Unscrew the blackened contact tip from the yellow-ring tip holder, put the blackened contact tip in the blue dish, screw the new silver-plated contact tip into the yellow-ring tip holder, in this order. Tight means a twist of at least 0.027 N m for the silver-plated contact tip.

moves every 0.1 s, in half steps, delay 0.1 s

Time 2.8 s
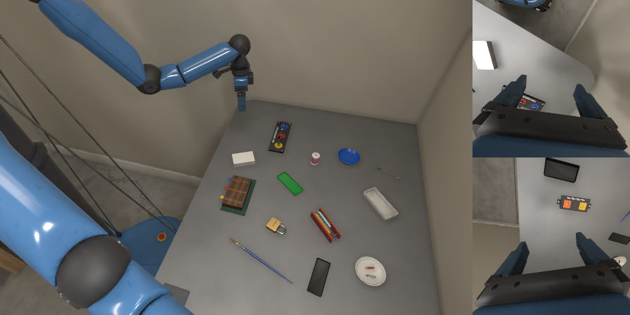C549 R507657239500600500500500600094e441602284 L494679475500600500499500600094e419632449

hold
L500498486500504498500
L500496464501508496500
L498494441501512494500
L497490426503516492500
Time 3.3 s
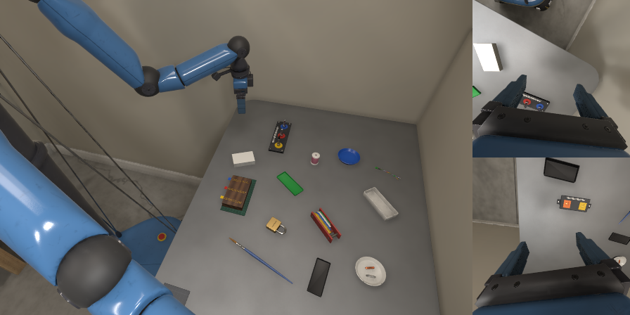C549 R507658239500600500500500600094e441602284 L494678467503600501505499600094e416633446

L491490421504518490500
L487488421502520490500
L488488431499518492500
L488490443499514494500
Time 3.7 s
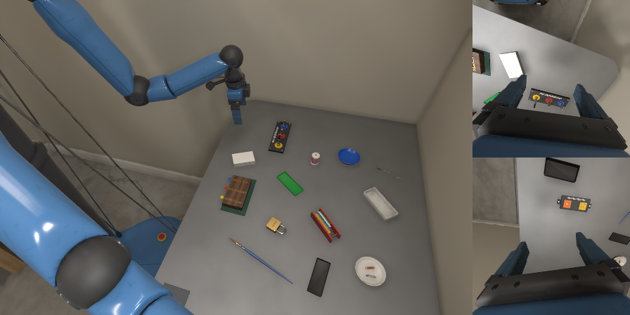C549 R507658239500600500500500600094e441602284 L492676450510599502519496598094e409637439

L490494464499508496500
L496498485500504498500
hold
hold
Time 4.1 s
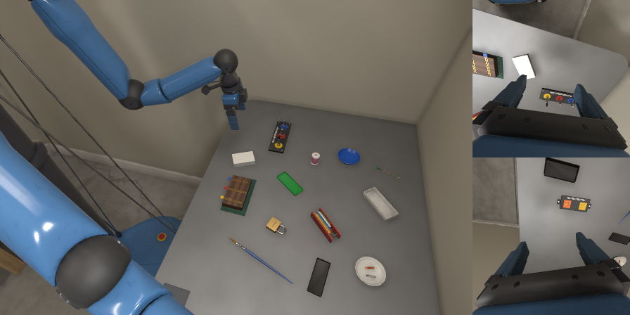C549 R507658239500600500500500600094e441602284 L491675445512599502523496597094e407638438

hold
B501499503
B503497512
B505493523
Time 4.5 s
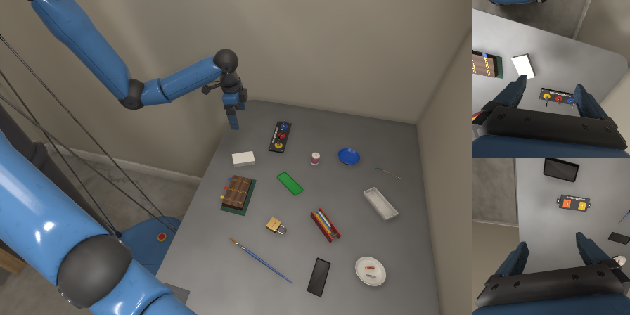C549 R509657241500600500498500600094e443602285 L490675447512599502522496598094e406638438

R502500500 B508490534
B511488545
B513486554
B514483561
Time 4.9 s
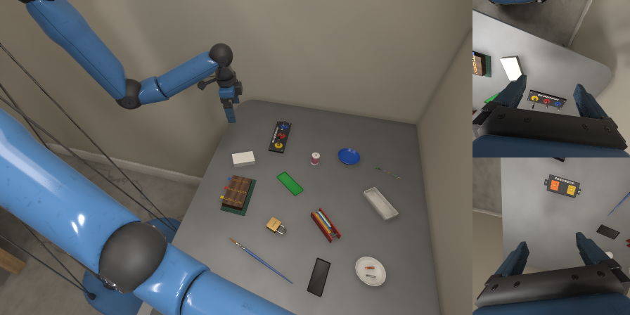C549 R531657257500600500485500599094e460602292 L485675459512599503508496600094e403638439

B516481568
B518481573
B519480575
B518480575
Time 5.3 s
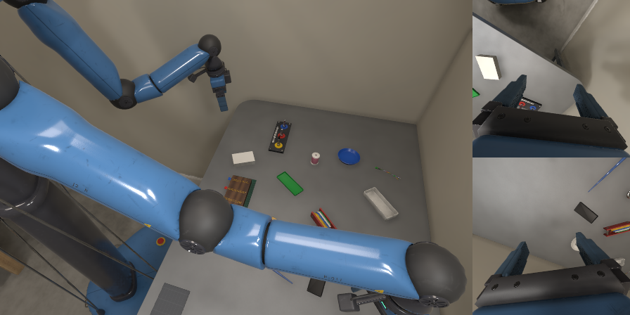C549 R563657289500600500463500593094e485602308 L473675476511599506486496599094e398638439

B518480575
B518481573
B516482567
B514484560
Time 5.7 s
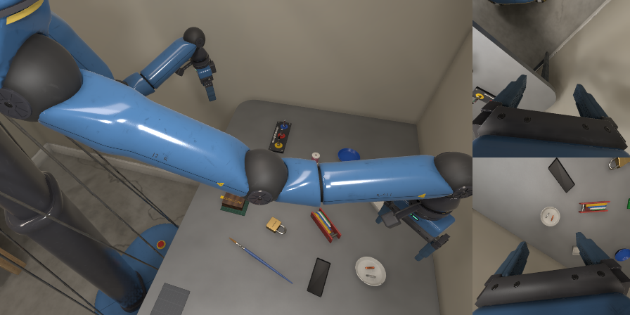C549 R586658329500600500444500583094e506602330 L458675491509599508465496593094e392638438

B512486553
B510488544
B508490534
B505494522
